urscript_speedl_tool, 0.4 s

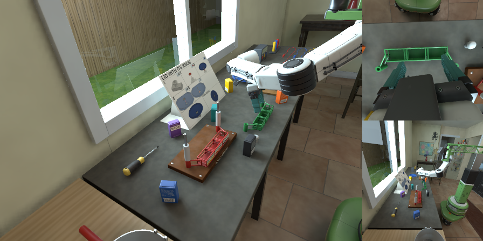R 327 534 898, 25 95 -19, -44 -6 -89, 94. Base. Camera 622, -5 54 84, 100 10 0

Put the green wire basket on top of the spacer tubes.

speedl(in_tool([0.007, -0.038, 0.027, 0.00, 0.05, 0.29]), a=5)
rq_move(1)
set_base([0.000, 0.000, 0.000])
